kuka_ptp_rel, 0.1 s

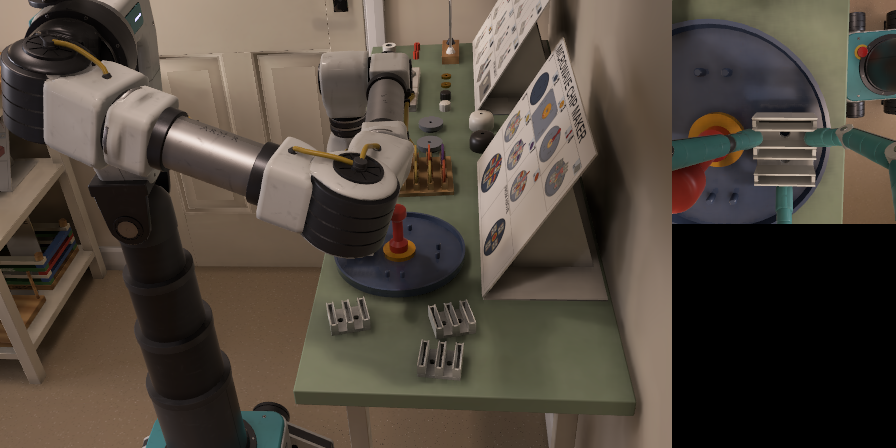R joints 73 19 -90 109 -108 90 124, 351 57 907, 0 0 -100, -82 57 0, 46, tips 0 -28 199, 24 13 199, -28 17 200. Torso joints 430. Base. Camera 477 -1017 1680, -13 81 -57, 99 9 -9

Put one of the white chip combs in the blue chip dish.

PTP_REL {A1 -0.30, A2 -0.04, A3 -0.25, A4 -0.20, A5 -0.38, A6 -0.28, A7 -0.08}
GRIP(29.4)
SET_thumb({thumb_x 0.0, thumb_y 1.1, thumb_z -0.5})
SET_index({index_x -1.5, index_y -1.0, index_z 0.0})
SET_middle({middle_x 1.6, middle_y -1.0, middle_z -0.5})
